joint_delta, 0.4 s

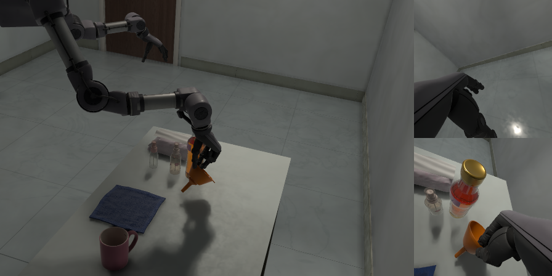R joints 15 30 76 31 -78 -23, 464 -498 137, -36 -15 -92, 89 23 -39, 0, tips 15 37 124, 21 49 125, 5 52 124, -11 40 59, -27 38 54. L joints 22 19 72 22 -58 -7, 594 425 162, 0 0 -100, -100 0 0, 96, tips 15 12 123, 26 -105 124, 5 -106 125, -16 -106 122, -40 -102 103. Torso joints 552. Base. Camera -48 -1605 953, 38 78 -50, 92 -39 9

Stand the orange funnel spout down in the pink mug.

R399544616464527667501t502514495i499492497m500495497r500501497l500501498 B500500500
